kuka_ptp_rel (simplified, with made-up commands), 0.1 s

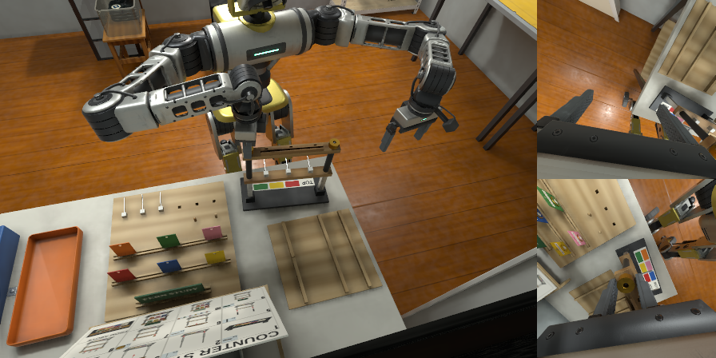R joints 100 45 -81 126 105 -98 -162, 327 -139 272, 0 0 -100, -90 43 0, 32. L joints 90 57 -77 101 -87 103 -136, 444 278 253, 0 0 -100, 0 -100 0, 110. Torso joints 437. Base. Camera 824 -310 898, -51 24 -83, 39 92 3

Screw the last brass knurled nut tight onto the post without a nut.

R: PTP_REL {A1 0.46, A2 0.04, A3 -0.42, A4 0.04, A5 0.19, A6 0.28, A7 9.54}
R: GRIP(21.9)
